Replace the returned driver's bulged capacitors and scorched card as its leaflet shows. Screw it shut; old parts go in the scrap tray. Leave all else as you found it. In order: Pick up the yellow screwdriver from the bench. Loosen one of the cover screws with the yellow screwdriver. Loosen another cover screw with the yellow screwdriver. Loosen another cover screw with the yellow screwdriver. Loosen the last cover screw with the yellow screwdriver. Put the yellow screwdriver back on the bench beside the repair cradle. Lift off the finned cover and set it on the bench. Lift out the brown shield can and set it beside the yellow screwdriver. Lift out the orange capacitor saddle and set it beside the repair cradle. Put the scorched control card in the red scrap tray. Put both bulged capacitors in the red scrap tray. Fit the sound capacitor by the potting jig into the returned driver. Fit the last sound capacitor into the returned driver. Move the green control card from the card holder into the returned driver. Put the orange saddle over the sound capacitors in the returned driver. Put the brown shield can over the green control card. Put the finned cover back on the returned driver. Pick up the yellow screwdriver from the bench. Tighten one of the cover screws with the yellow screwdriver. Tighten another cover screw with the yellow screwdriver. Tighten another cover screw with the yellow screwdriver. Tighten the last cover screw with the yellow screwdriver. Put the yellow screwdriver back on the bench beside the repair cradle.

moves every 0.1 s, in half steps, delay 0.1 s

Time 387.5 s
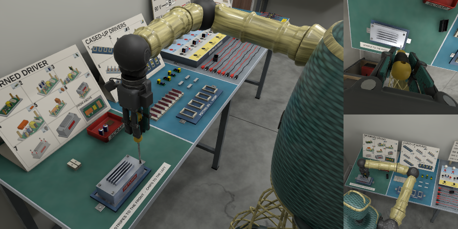C539 R473627396500600500563500578031e526580504

R498506499501566498500e500496500
R498506499498560499500e500506500
R500506500498560499500
R500506500500560500500e502500504
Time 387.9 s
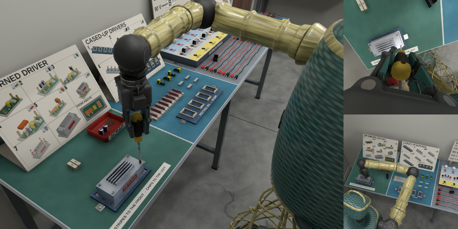C539 R473627396500600500594500534031e526578504

R500506500500560500500
R498506499500560500500e500500500
R498506499501560498500
R500506500500560500500e500502500
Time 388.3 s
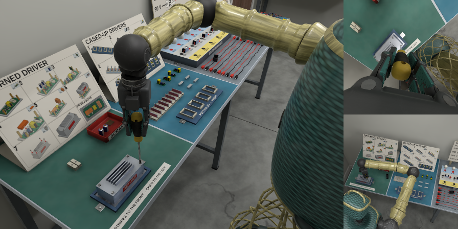C539 R473627396500600500600500490031e526577504

R500506500500556500500
R500506500500542500500e500502500
R500506500500530500500
R500506500500522500500
